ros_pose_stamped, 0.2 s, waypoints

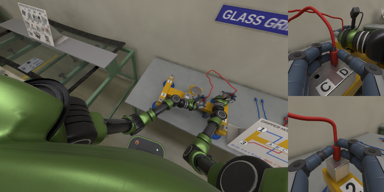R 668 -507 972, 73 -68 3, -68 -73 4, 7, tips 0 -12 143, 12 11 146, -12 13 146. L 555 -312 973, 62 -78 1, -77 -62 -13, 7, tips 0 10 143, 12 -14 146, -12 -15 147. Base. Camera 94 20 1621, 47 15 -87, 31 -95 0
right_pose: {position: {x: 0.6678, y: -0.5071, z: 0.9721}, orientation: {x: 0.652, y: -0.242, z: 0.663, w: 0.276}}
right_gripper: {position: 0.0069}
right_thumb: {thumb_x: 0.0000, thumb_y: -0.0120, thumb_z: 0.1429}
right_index: {index_x: 0.0115, index_y: 0.0106, index_z: 0.1460}
right_middle: {middle_x: -0.0115, middle_y: 0.0133, middle_z: 0.1464}
left_pose: {position: {x: 0.5550, y: -0.3119, z: 0.9734}, orientation: {x: 0.613, y: -0.346, z: 0.659, w: 0.266}}
left_gripper: {position: 0.0073}
left_thumb: {thumb_x: 0.0000, thumb_y: 0.0097, thumb_z: 0.1433}
left_index: {index_x: 0.0115, index_y: -0.0144, index_z: 0.1463}
left_middle: {middle_x: -0.0115, middle_y: -0.0150, middle_z: 0.1470}
base: {forward: 0.0000, left: 0.0000, turn_left: 0.000}

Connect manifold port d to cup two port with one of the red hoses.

right_pose: {position: {x: 0.6670, y: -0.5062, z: 0.9502}, orientation: {x: 0.657, y: -0.243, z: 0.659, w: 0.275}}
right_gripper: {position: 0.0000}
right_thumb: {thumb_x: 0.0000, thumb_y: 0.0140, thumb_z: 0.1276}
right_index: {index_x: 0.0115, index_y: -0.0124, index_z: 0.1341}
right_middle: {middle_x: -0.0115, middle_y: -0.0113, middle_z: 0.1342}
left_pose: {position: {x: 0.5540, y: -0.3105, z: 0.9509}, orientation: {x: 0.613, y: -0.348, z: 0.657, w: 0.268}}
left_gripper: {position: 0.0000}
left_thumb: {thumb_x: 0.0000, thumb_y: -0.0184, thumb_z: 0.1259}
left_index: {index_x: 0.0115, index_y: 0.0102, index_z: 0.1345}
left_middle: {middle_x: -0.0115, middle_y: 0.0108, middle_z: 0.1347}
base: {forward: 0.0003, left: 0.0004, turn_left: 0.000}
